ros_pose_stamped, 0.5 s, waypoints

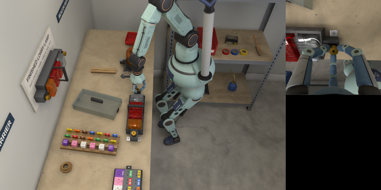R 326 163 72, 0 0 -100, -69 -73 0, 22, tips 0 -18 147, 17 10 147, -16 10 147. Base. Camera 539 1276 1323, -14 -64 -76, -98 22 0
pose: {position: {x: 0.3263, y: 0.1628, z: 0.0717}, orientation: {x: -0.929, y: 0.370, z: -0.001, w: 0.001}}
gripper: {position: 0.0219}
thumb: {thumb_x: 0.0000, thumb_y: -0.0185, thumb_z: 0.1465}
index: {index_x: 0.0165, index_y: 0.0102, index_z: 0.1474}
middle: {middle_x: -0.0165, middle_y: 0.0095, middle_z: 0.1470}
base: {forward: 0.0000, left: 0.0000, turn_left: 0.000}

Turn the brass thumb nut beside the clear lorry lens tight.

pose: {position: {x: 0.3263, y: 0.1627, z: 0.0737}, orientation: {x: -0.929, y: 0.370, z: -0.001, w: 0.001}}
gripper: {position: 0.0303}
thumb: {thumb_x: 0.0000, thumb_y: -0.0231, thumb_z: 0.1467}
index: {index_x: 0.0195, index_y: 0.0122, index_z: 0.1464}
middle: {middle_x: -0.0199, middle_y: 0.0108, middle_z: 0.1463}
base: {forward: 0.0000, left: 0.0001, turn_left: 0.000}
